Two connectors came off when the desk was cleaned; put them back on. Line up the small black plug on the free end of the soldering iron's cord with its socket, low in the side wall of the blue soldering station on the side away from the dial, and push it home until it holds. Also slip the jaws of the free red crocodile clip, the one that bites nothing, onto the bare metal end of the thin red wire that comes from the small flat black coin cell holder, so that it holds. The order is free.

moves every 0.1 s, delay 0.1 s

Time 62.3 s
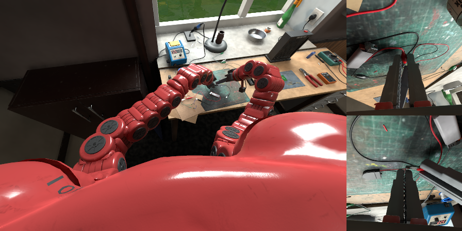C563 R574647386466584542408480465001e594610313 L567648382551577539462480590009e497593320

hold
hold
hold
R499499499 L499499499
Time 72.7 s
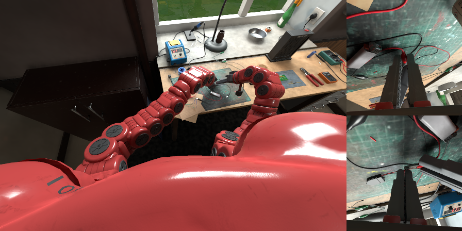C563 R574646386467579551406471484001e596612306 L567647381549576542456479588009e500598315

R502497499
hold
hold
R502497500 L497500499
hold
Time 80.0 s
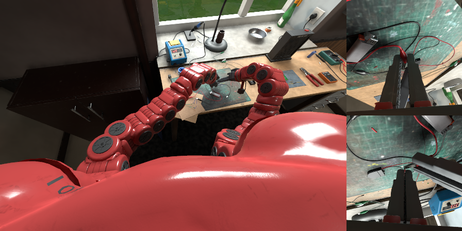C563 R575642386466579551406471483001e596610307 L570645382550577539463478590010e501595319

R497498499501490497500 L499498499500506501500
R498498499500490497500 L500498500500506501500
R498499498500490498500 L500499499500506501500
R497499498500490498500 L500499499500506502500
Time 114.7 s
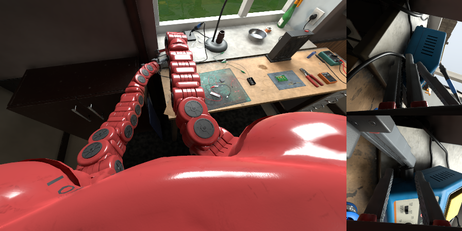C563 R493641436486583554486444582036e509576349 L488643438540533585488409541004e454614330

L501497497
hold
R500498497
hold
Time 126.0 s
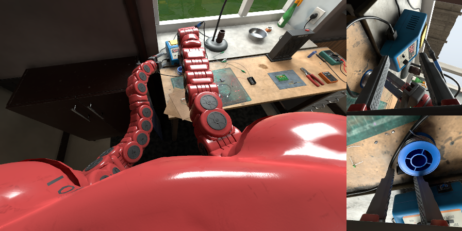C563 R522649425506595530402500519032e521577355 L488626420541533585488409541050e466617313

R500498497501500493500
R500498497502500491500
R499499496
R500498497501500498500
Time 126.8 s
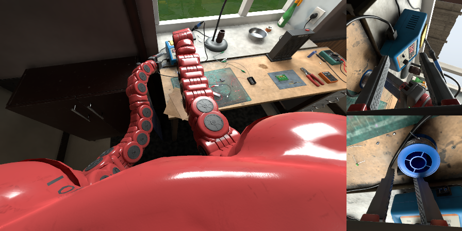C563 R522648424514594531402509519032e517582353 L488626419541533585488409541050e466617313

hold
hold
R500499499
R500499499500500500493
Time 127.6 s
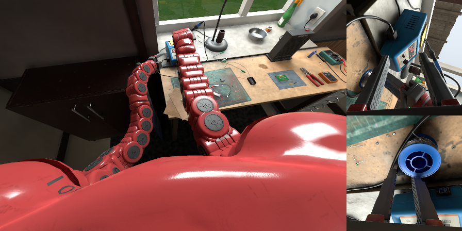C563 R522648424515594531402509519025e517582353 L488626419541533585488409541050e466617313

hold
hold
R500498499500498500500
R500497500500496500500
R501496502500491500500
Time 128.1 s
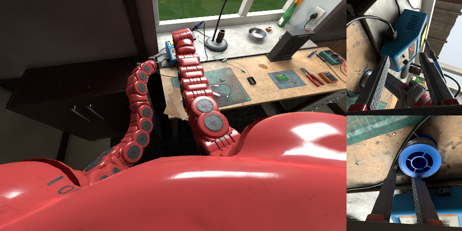C563 R522648424514594531402509517025e517582353 L488626419541533585488409541050e466617313

R501496504501486500500
R501497505501482500500
R501499506501480500500
R501499507501481500500
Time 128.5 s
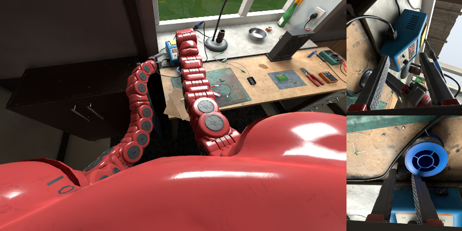C563 R522648427507594534401509496025e521585353 L488626419541533585488409541050e466617313

R501499506501484501500
R500500503501488501500
R501501501501493500500
hold
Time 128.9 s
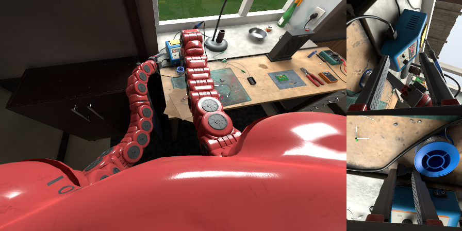C563 R522648428501594535403509479025e525585354 L488626419541533585488409541050e466617313

R501499500500499500510
R500499499500500500505
hold
hold
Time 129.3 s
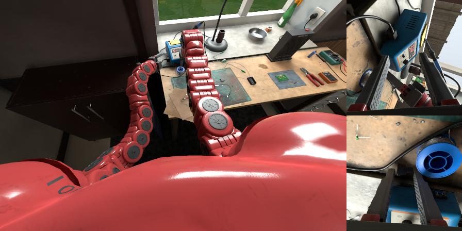C563 R522649429500593536403509478035e526585354 L488626419541533585488409541050e466617313

R500498499
hold
hold
R500496498
R500494497
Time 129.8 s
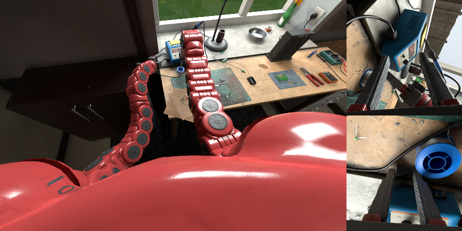C563 R522648429501593536403509478030e526586354 L488626419541533585488409541050e466617313

R500489497
R500485496
R500480494
R500475493500500500508
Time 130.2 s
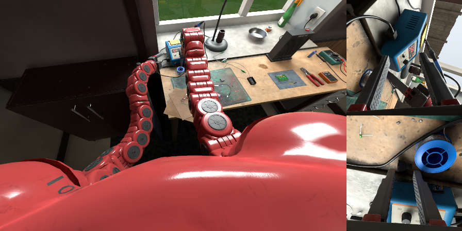C563 R522644428501593536403509478030e526586353 L488626419541533585488409541050e466617313

R500468493
R500462493499500500518
R500457493
R500457492499500500507
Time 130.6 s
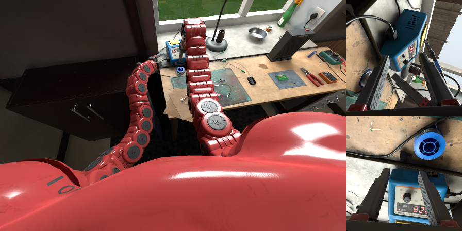C563 R522632425500593536403509478048e526582353 L488626419541533585488409541050e466617313

R500461493
R500466494500500500500
R500477495
R500485497
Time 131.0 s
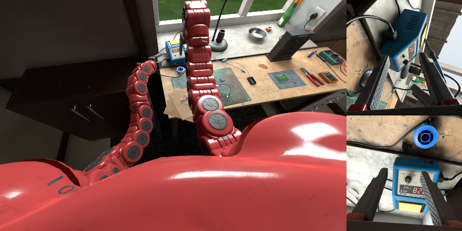C563 R522618423500593536403509478055e525573352 L488626420541533585488409541050e466617313

hold
R500496499
hold
hold
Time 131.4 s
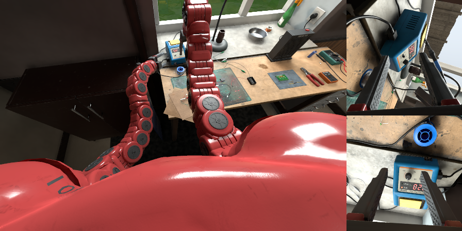C563 R522616422500593536403509478055e525570352 L488626419541533585488409541050e466617313

hold
hold
hold
hold
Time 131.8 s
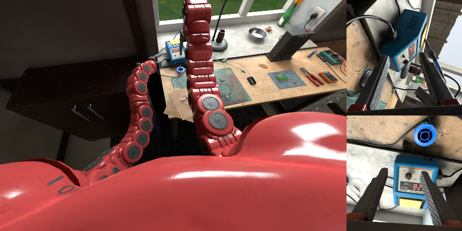C563 R522616423500593536403509478055e525570352 L488626419541533585488409541050e466617313

hold
hold
hold
hold
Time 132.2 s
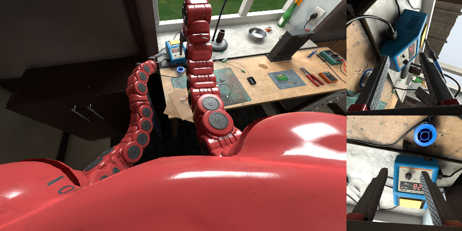C563 R522616423500593536403509478055e525570352 L488626419541533585488409541050e466617313

done
